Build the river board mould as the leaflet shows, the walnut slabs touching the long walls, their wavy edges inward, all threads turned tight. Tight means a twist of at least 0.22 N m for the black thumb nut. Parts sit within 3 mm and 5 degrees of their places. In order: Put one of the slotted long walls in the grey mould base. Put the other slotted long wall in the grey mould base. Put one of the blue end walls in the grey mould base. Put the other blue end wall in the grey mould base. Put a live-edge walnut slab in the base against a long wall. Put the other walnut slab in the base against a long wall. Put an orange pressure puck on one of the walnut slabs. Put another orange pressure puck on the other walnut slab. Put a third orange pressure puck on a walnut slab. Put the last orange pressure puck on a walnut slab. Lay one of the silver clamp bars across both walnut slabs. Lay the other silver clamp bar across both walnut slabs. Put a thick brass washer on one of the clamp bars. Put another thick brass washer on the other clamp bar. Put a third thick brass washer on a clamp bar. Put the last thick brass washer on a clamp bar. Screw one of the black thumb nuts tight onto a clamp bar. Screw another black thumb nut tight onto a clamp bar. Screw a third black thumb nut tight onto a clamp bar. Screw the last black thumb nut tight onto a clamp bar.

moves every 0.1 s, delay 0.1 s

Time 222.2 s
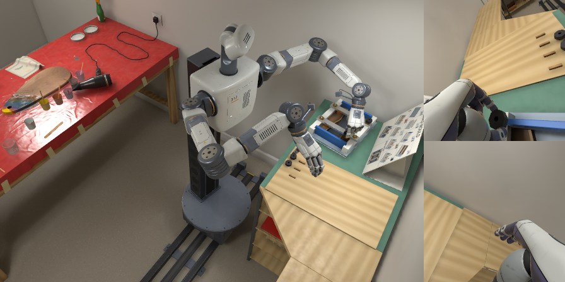C548 R588769474500600500568500427096t515488623i521606624m504606625r487607622l472604602e501746456 L671831572500600499522501597016t515475624i515433625m506455563r490457556l478458551e632769659

L527512512
L512513506
L504506502
hold
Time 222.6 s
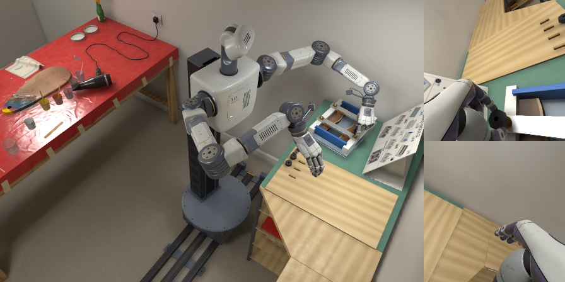C548 R589769474500600500568500427096t515488623i521606624m504606625r487607622l472604602e501746456 L684835578499600499522501597016t515475624i515433625m506455563r490457556l478458551e635770654

hold
hold
hold
L500503499
L500505498501500499500
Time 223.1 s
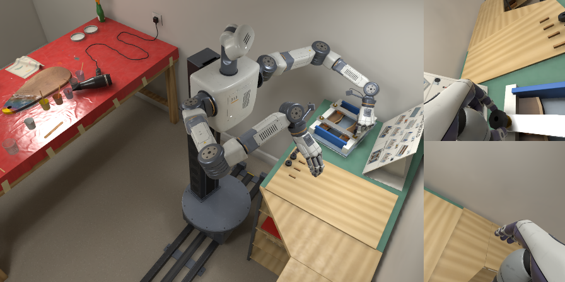C548 R589769474500600500568500427096t515488623i521606624m504606625r487607622l472604602e501746456 L684835578500600499522501597016t515475624i515433625m506455563r490457556l478458551e635771654

L499507498
L500506499
hold
hold
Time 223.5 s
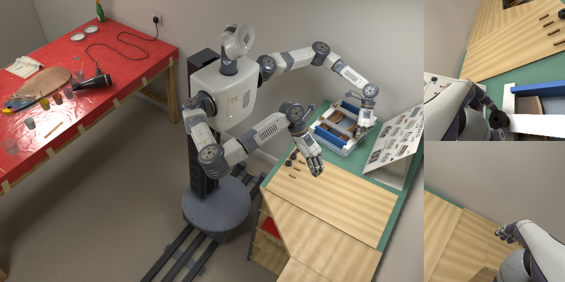C548 R588769474500600500568500427096t515488623i521606624m504606625r487607622l472604602e501746456 L684838577500600500522500597016t515475624i515433625m506455563r490457556l478458551e635771654

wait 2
L500501500t500495499i501505499
L500500500t499500500i500500501
Lt500502500i500498500
L499501501t500504500i500496500
L493501510t500508500i500491499m500501503r500501502l500501501
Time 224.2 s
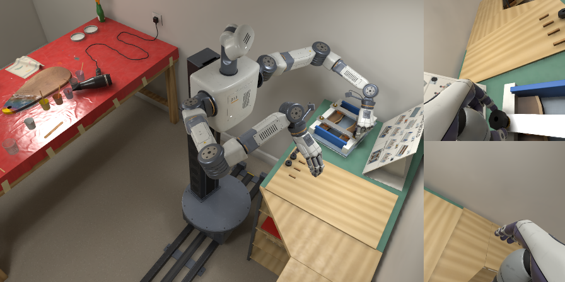C548 R588769474500600500568500427096t515488623i521606624m504606625r487607622l472604602e501746456 L684837577500600500522500597019t515477625i515431626m506455563r490457556l478458551e635771654

L488501520m500501506r500504504l501503503
L492500526t500503500r500501505l500501504
L501500526m500500506r500501503l500501503
L510500519m500500506r500499504l500499504
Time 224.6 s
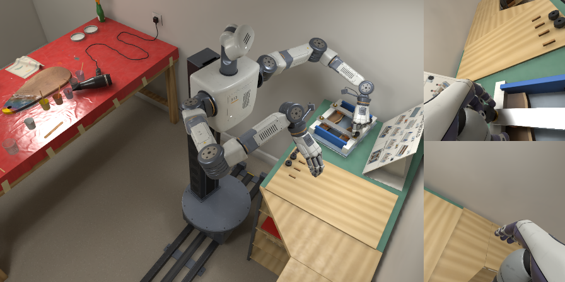C548 R588769474500600500568500427096t515488623i521606624m504606625r487607622l472604602e501746456 L681838585501600500523500597031t515483625i515419625m506456568r490459560l478460554e632769659

L516500512i500506500r500500504
L521500501i499507500
L524501493i497506500m500500501r500500502l500500501
L520502483i498499500
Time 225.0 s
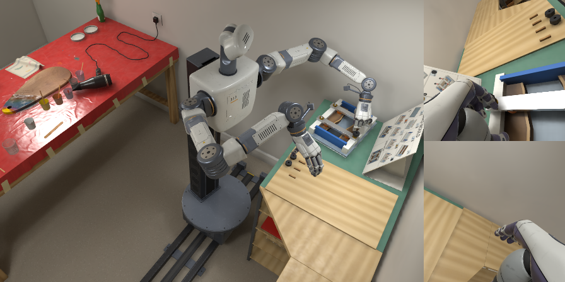C548 R588768474500600500568500427096t515488623i521606624m504606625r487607622l472604602e501746456 L686837589500600500523500597025t515483625i517430625m506456574r490459564l478459558e632769659

L512502477i497493500r500501501
L502502476i497490501r500501501l501501501
L493501479i497486501
L485500487i499487501
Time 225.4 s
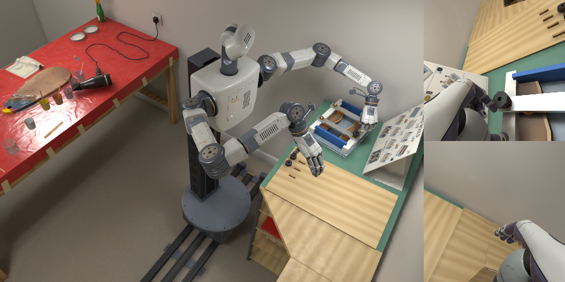C548 R589769474500600500568500427096t515488623i521606624m504606625r487607622l472604602e501746456 L690838582500600500522500597025t515483625i514429625m506456574r490460566l478460559e635772653

L481500497i500492500l500500501
L482500508i501498500
L485500514i501503500
L491501518i501506500
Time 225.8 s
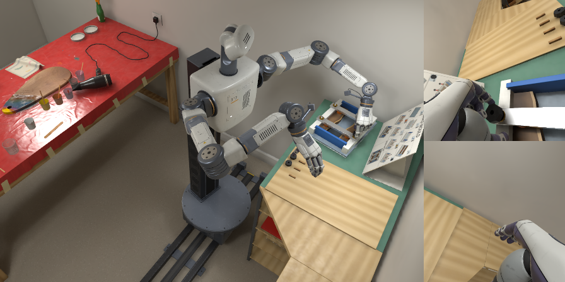C548 R588769474500600500568500427096t515488623i521606624m504606625r487607622l472604602e500746456 L683838582501600500522500597031t515483625i514417625m506456574r490460566l478461560e634771656

L498501520i501509500
L507501518i501511500
L515501513i500512500
L521501503i499510499
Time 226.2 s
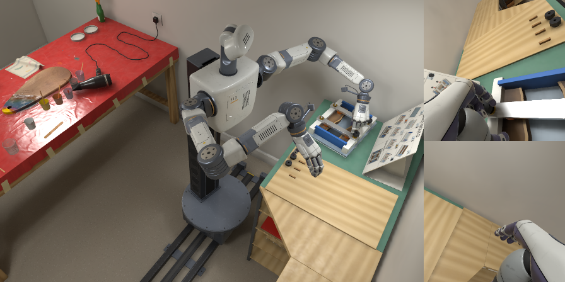C548 R588769474500600500568500427096t515488623i521606624m504606625r487607622l472604602e501746456 L682838588500600500523500597029t515483625i517422626m506456574r490460566l478461560e631769661

L523501492i498505499
L518501482i498499500e513504479
L511501478500500500500i498494501e510504481
L502501478i498489502
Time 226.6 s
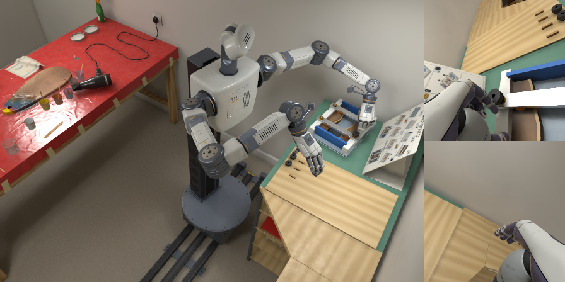C548 R589769474500600500568500427096t515488623i521606624m504606625r487607622l472604602e501746456 L690838586500600500522500597021t515483625i516436624m506456574r490460566l478461560e634771655

L493502481i499487502
L486501488i499486501
L480501496i500489500
L481500507i501494500
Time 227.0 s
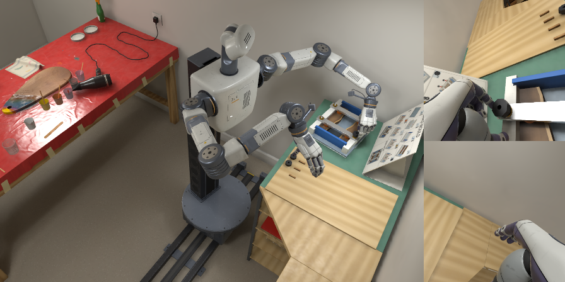C548 R589769474500600500568500427096t515488623i521606624m504606625r487607622l472604602e500746456 L687838580500600500522500597029t515482625i514422625m506456574r490460566l478461560e636772653

L484500514i501499500
L491500519i501504500
L498501520i501508500
L507501517i501510500
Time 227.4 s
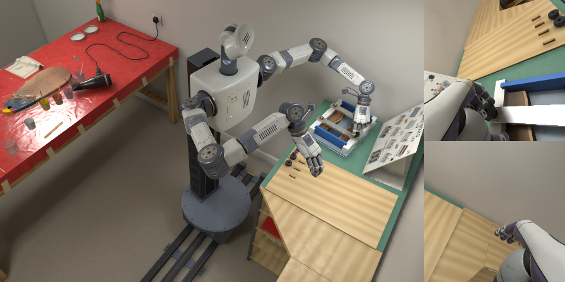C548 R588769474500600500568500427096t515488623i521606624m504606625r487607622l472604602e500746455 L681838585501600500523500597032t515483625i515415625m506456574r490460566l478461560e632769659

L515500512i500512500
L520500502i499511499
L523501492
L518502482i498500500
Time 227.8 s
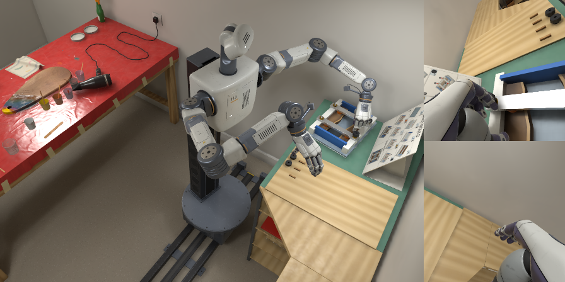C548 R588768474500600500568500427096t515488623i521606624m504606625r487607622l472604602e501746455 L686838589500600500523500597024t515483625i517431625m506456574r490460566l478461560e632769659

L512501478i497494501
L503501477i497489502
L494501479i497486502
L485501486i498486501
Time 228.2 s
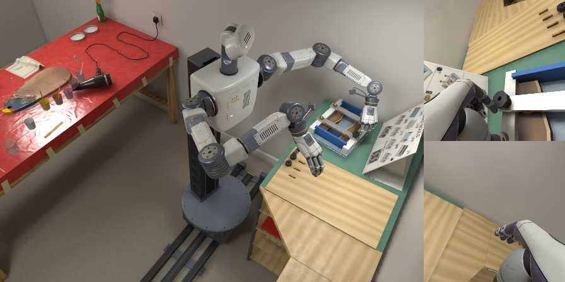C548 R589769474500600500568500427096t515488623i521606624m504606625r487607622l472604602e501746456 L690838582500600500522500597023t515483625i515432625m506456574r490460566l478461560e635772653

L481500496i499489500
L481500508i500494500
L484500515i501501500
L491501519i502506500
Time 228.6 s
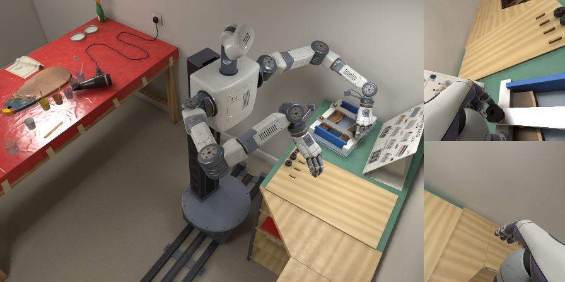C548 R588769474500600500568500427096t515488623i521606624m504606625r487607622l472604602e500746455 L683838582501600500523500597031t515483625i513416625m506456574r490460566l478461560e634771656

L499501519i502509500
L507501517i501511500
L515500512i500512499
L521501503i499510499
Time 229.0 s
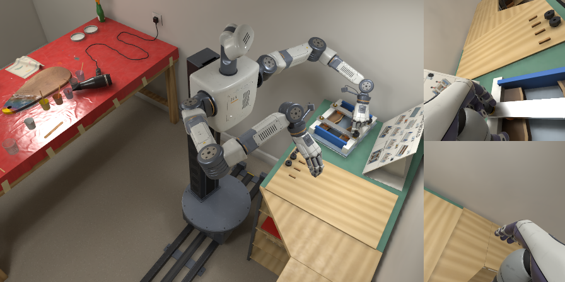C548 R588769474500600500568500427096t515488623i521606624m504606625r487607622l472604602e500746455 L682838588500600500524500597029t515483625i517421626m506456574r490460566l478461560e631769660

L523501492
L518501482e513505479
L512501477i498494501
L503501477i498489502
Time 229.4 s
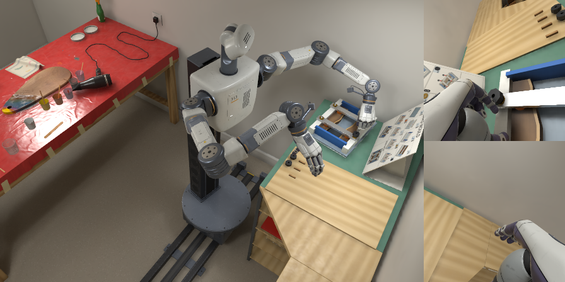C548 R589769474500600500568500427096t515488623i521606624m504606625r487607622l472604602e501746456 L690838586500600500523500597022t515483625i516436624m506456574r490460566l478461560e634771655

L493501480i498486502
L485501487i499486501
L482500495i500490500
L487500500i501494500
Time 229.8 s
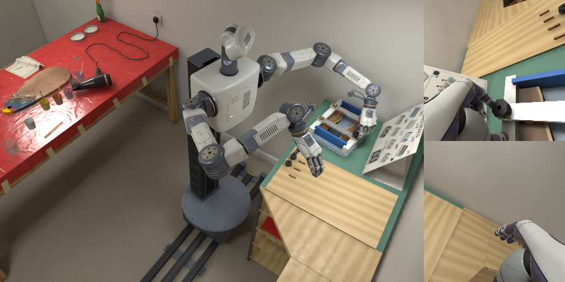C548 R589769474500600500568500427096t515488623i521606624m504606625r487607622l472604602e501746456 L687839580500600500523500597029t515482625i514421625m506456574r490460566l478461560e636772652

Li501500500
L500500500i501504500
hold
L499500501500498500500i500504500
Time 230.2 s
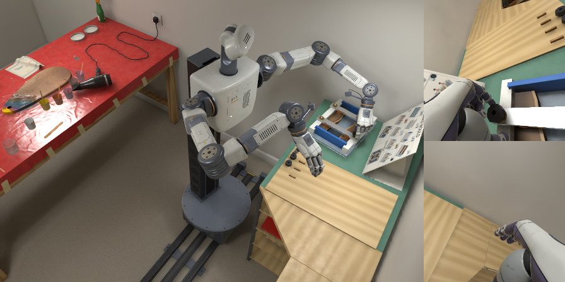C548 R589769474500600500568500427096t515488623i521606624m504606625r487607622l472604602e501746456 L685839580500600500523500597029t515483625i515420625m506456574r490460566l478461560e635771655

L491500508500489500500i500504500
L484500515500479500500i500504500
L483500520500473500500i501506500
L488500520500472500500i501509500
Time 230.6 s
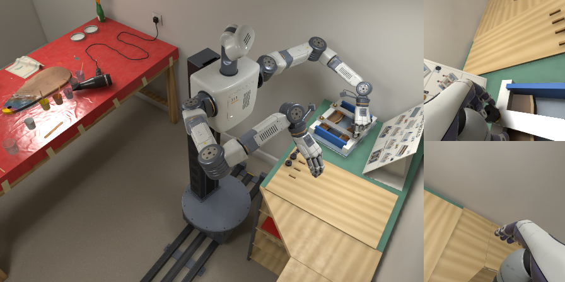C548 R589769474500600500568500427096t515488623i521606624m504606625r487607622l472604602e501746456 L681839583500600500503500600031t515483625i515417626m506456574r490460566l478461560e631768661

L498500516500472500500i500511499
L507501510500471500500i499510499
L514501502500471500500
L517502495500471500500i498499500
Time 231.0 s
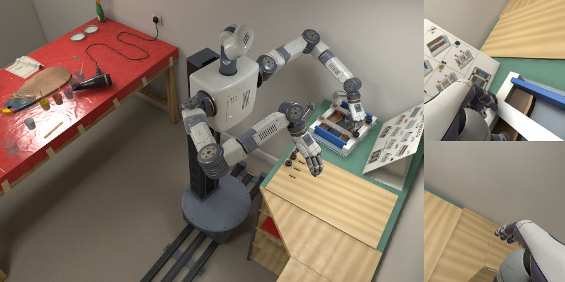C548 R588769474500600500568500427096t515488623i521606624m504606625r487607622l472604602e501746456 L679839588500600500464500593024t515483625i516432625m506456574r490460566l478461560e624764670

L515502488500471500500i498494501
L510502483500471500500i498490501
L500501478500472500500i498488502
L491501477500472500500i499489501
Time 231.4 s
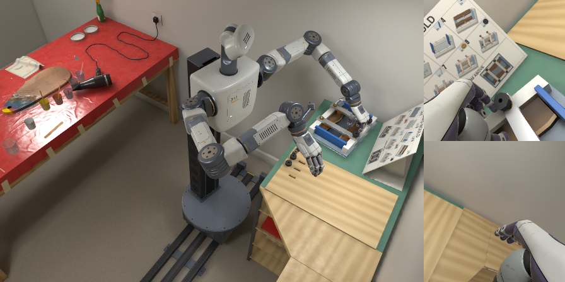C548 R589769474500600500568500427096t515488623i521606624m504606625r487607622l472604602e501746456 L684839584499600500430499572025t515482625i514430625m506456574r490460566l478461560e625765668

L482500478500472499500i500492500
L477499481500472499500
L476499487500472499500i502502500
L478500493500471500500i502507500
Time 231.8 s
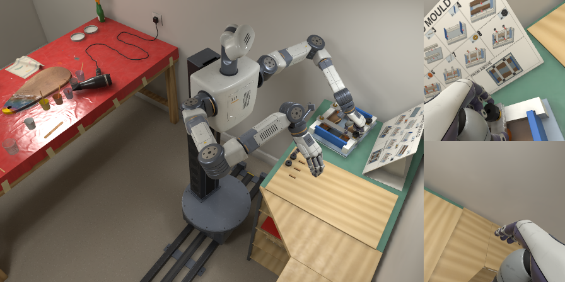C548 R589769474500600500568500427096t515488623i521606624m504606625r487607622l472604602e501746456 L678839576500600500408500539033t515483625i513413625m506456574r490460566l478461560e629768664

L485500501500472500500i502511500
L491500508500471500500i500514500
L501501515501471500500i499514500e507503489
L507502519502472500500i497510499
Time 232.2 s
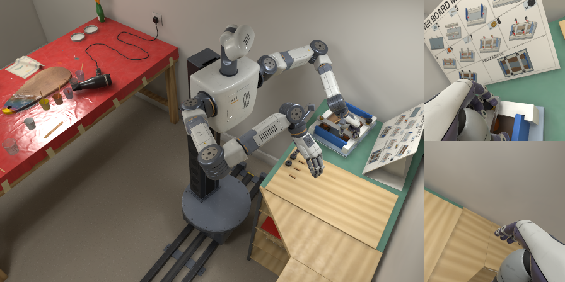C548 R588769473500600500568500427096t515488623i521606624m504606625r487607622l472604602e500746456 L672839575500600499400500502027t515483625i519425626m506456574r490460566l478461560e632771658

L504502518501481500500
L497503512i497494501
L503502510i497493501
L514500509i499494501
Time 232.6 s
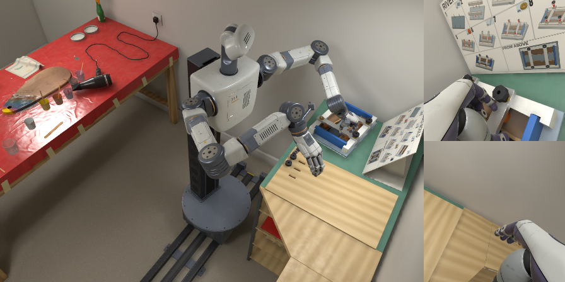C548 R589769474500600500568500427096t515488623i521606624m504606625r487607622l472604602e501746456 L673839582501600499402500481025t515483625i515429625m506456574r490460566l478461560e633771657

L522499503i500496500
L524500495
L520500486
L515500482
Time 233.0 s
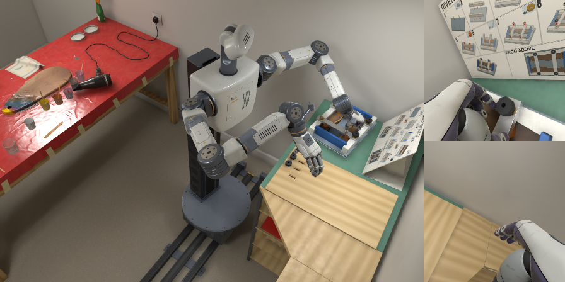C548 R588769474500600500568500427096t515488623i521606624m504606625r487607622l472604602e501746456 L681839582500600500402500480027t515482625i515424625m506456574r490460566l478461560e634771656

L508500486
hold
hold
hold
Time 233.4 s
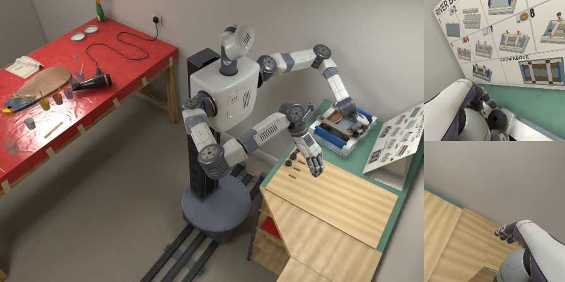C548 R588769474500600500568500427096t515488623i521606624m504606625r487607622l472604602e501746456 L684839577500600500402500480027t515482625i515424625m506456574r490460566l478461560e636774651

hold
hold
hold
L499501500
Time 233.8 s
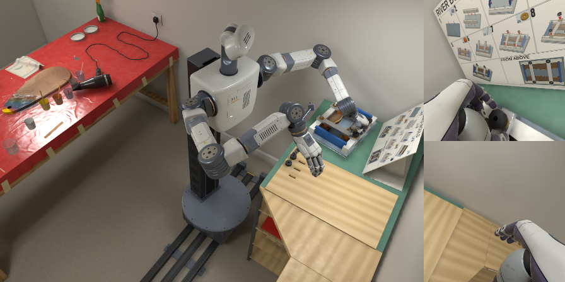C548 R589769474500600500568500427096t515488623i521606624m504606625r487607622l472604602e501746456 L684839577500600500402500480027t515482625i515424625m506456574r490460566l478461560e636774651

hold
hold
hold
Lt500494500i500505500
hold
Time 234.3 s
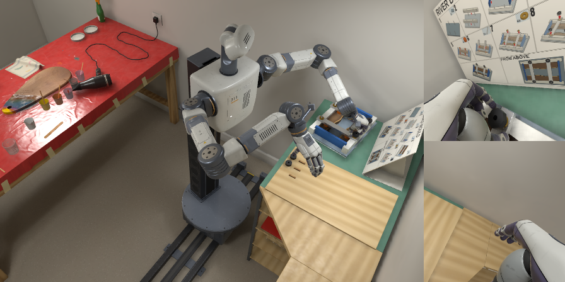C548 R589769474500600500568500427096t515488623i521606624m504606625r487607622l472604602e501746456 L684839577500600500402500480027t515482625i515424625m506456574r490460566l478461560e636774651

Lt500494500i500505500
Lt500495500i500505500
Lt500495500i500505500
Lt501493498i501507498
Lt502476492i503524492m500500498r500500498l501500498
Lt504461483i506538483m500500497r500500497
L500499500500508500500t506457479i508541479m500500497r500500497l501500497
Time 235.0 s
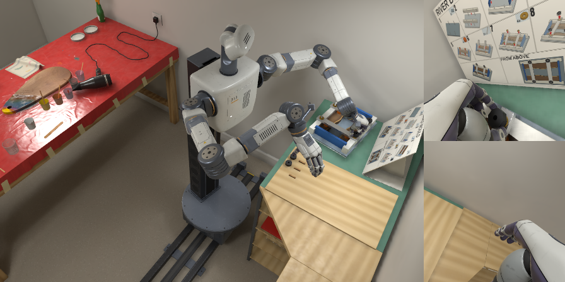C548 R589769474500600500568500427096t515488623i521606624m504606625r487607622l472604602e501746456 L684839577500600500402500480016t515474624i515431625m506456574r490460565l479461559e636774651

L500499500500523500500i508542479m500500497r500500497
L500499501500534500500t506458479m500500497r500500497l500500498
L501499501500538500500m500500497r500500497l500500498
L501499499500540500500t501459480m500500497r500500497l500500498
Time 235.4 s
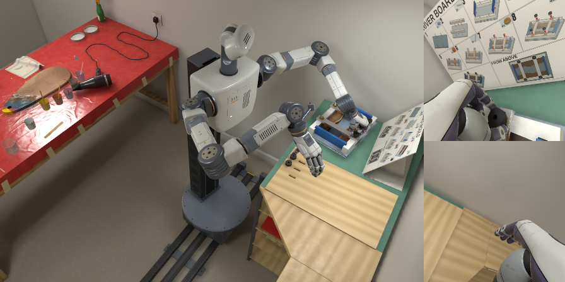C548 R588769474500600500568500427096t515488623i521606624m504606625r487607622l472604602e501746456 L684840578500600500400500507013t519472624i515432625m506456569r490460561l479460556e633771657

L501499499500540501500
L500499498499538501500t498460480m500500497r500499497l500499498
L500500499499537500500
L500499499499535500500i508542478m500500497l500499498
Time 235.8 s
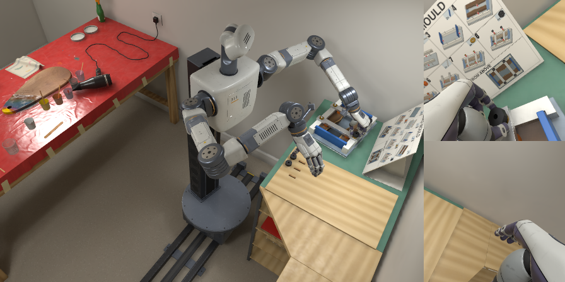C548 R589769474500600500568500427096t515488623i521606624m504606625r487607622l472604602e501746456 L684840578499600501419499559012t521471624i515432625m507456566r490460558l479460554e629768664

L500499499500534500500
L500499498500533500500t494461481m500499498r499499499l500499499
L499499498499527500500
L498499498499520500500
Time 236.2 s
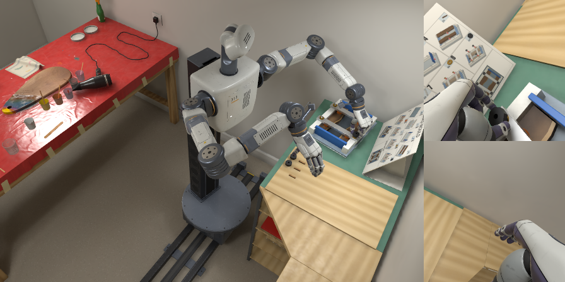C548 R589769474500600500568500427096t515488623i521606624m504606625r487607622l472604602e501746456 L685840578500600501455499589011t525470623i515432625m507456563r490459557l478459552e629768663

L498499498500515500500t490462481i508542478r500498499l500500499
L499499498500514500500
L500500500500498500500
Lt488462480i508543477
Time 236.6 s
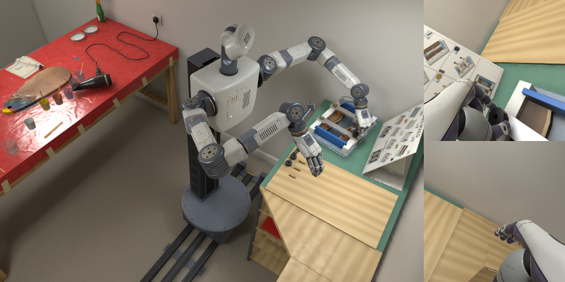C548 R589769474500600500568500427096t515488623i521606624m504606625r487607622l472604602e501746456 L685840578500600500476500597011t525470623i515432625m507455562r490457556l478458551e630769662

hold
L500500499
Lt489462480
L501500500500500500500
Lt488462480
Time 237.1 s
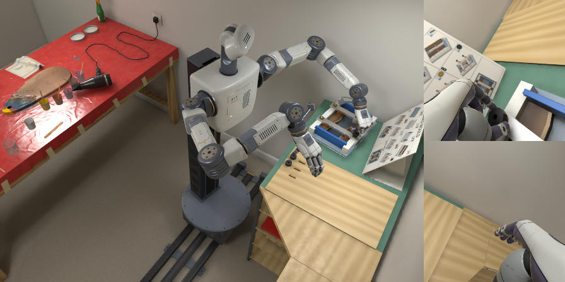C548 R588769474500600500568500427096t515488623i521606624m504606625r487607622l472604602e501746456 L684840578500600499469501595012t523470623i515432625m507455562r490457555l478458551e630768662

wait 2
Lt492465484i507539481
Lt494485495i503518495
L500499500501502500500t500501500i500499500
L500499500t499502500i500497500
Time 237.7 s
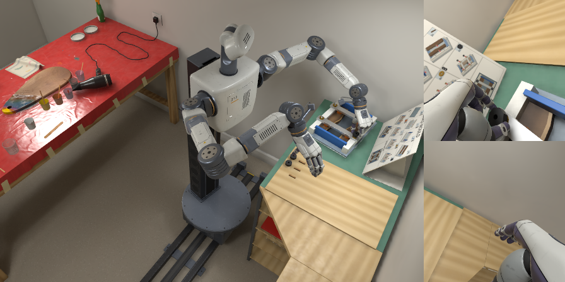C548 R588769474500600500568500427096t515488623i521606624m504606625r487607622l472604602e501746456 L684840578501600499469501595013t524471624i515432625m507455562r490457555l478458551e630768663

Lt499504500i500495500
Lt495511500i500491500m500501504r500502504l501501503
Lt492512500i500493500m500502507r500501503l500501503
Lt493507500i500498500m500501509r500502507l501502506
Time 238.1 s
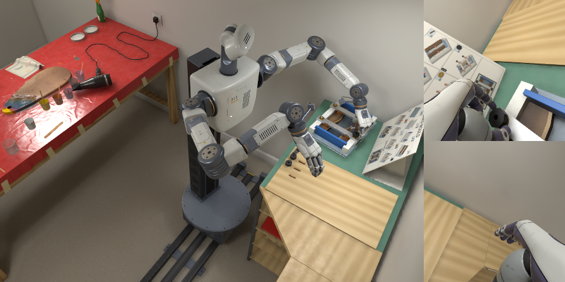C548 R588769474500600500568500427096t515488623i521606624m504606625r487607622l472604602e501746456 L684839578501600500470500595024t521479624i514424625m507456565r490458558l478459552e630768662

Lt496501500r500501504l500501503
L500500500m500500504
Lm500500503r500500502l500500502
L500499500
L500497500r500500502
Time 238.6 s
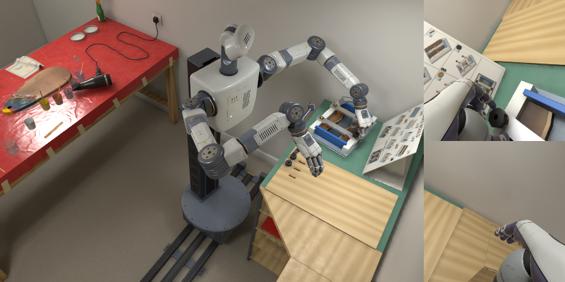C548 R588769474500600500568500427096t515488623i521606624m504606625r487607622l472604602e501746456 L684839578500600500470500595028t516483624i515424625m507457573r490459562l478461556e630768662

L498490500500501500500r500500502l501500502
L494482499500503500500
L478480494500510500500
L459482488500519500500
